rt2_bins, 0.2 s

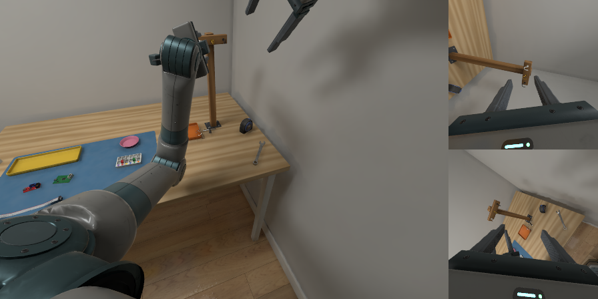R 665 233 501, 47 50 -73, -24 -72 -65, 100. L 694 447 426, 89 42 -15, 0 34 94, 60. Camera 129 43 583, 66 37 -66, 49 -87 0

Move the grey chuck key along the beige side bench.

0 126 127 129 128 128 128 55 131 128 120 133 135 123 180
